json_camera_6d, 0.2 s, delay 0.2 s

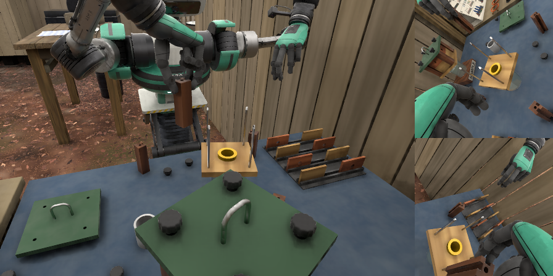R -51 -109 513, 9 90 42, 74 -34 58, 24, tips 15 26 124, 24 65 125, 6 66 125, -10 42 56, -22 41 51. L 234 -199 763, 10 90 42, 64 -38 66, 69, tips 15 -5 124, 24 -89 126, 7 -89 125, -10 -40 66, -21 -39 59. Base. Camera 513, 0 -86 -51
{"right": {"position": [-0.051, -0.109, 0.513], "rotation": [-0.664, -0.257, 0.702, 0.742, -0.345, 0.575], "gripper": 0.024, "thumb": [0.015, 0.026, 0.124], "index": [0.024, 0.065, 0.125], "middle": [0.006, 0.066, 0.125], "ring": [-0.010, 0.042, 0.056], "little": [-0.022, 0.041, 0.051]}, "left": {"position": [0.234, -0.199, 0.763], "rotation": [-0.758, -0.206, 0.619, 0.644, -0.384, 0.661], "gripper": 0.069, "thumb": [0.015, -0.005, 0.124], "index": [0.024, -0.089, 0.126], "middle": [0.007, -0.089, 0.125], "ring": [-0.010, -0.040, 0.066], "little": [-0.021, -0.039, 0.059]}, "base": [0.000, 0.000, 0.000]}

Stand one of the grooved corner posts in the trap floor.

{"right": {"position": [-0.020, -0.123, 0.513], "rotation": [-0.285, -0.360, 0.888, 0.958, -0.144, 0.249], "gripper": 0.009, "thumb": [0.016, 0.038, 0.121], "index": [0.023, 0.058, 0.124], "middle": [0.006, 0.062, 0.123], "ring": [-0.011, 0.042, 0.057], "little": [-0.021, 0.041, 0.052]}, "left": {"position": [0.233, -0.200, 0.762], "rotation": [-0.758, -0.206, 0.619, 0.644, -0.385, 0.661], "gripper": 0.069, "thumb": [0.015, -0.005, 0.124], "index": [0.024, -0.089, 0.126], "middle": [0.007, -0.089, 0.125], "ring": [-0.010, -0.040, 0.065], "little": [-0.021, -0.039, 0.059]}, "base": [0.000, 0.000, 0.000]}
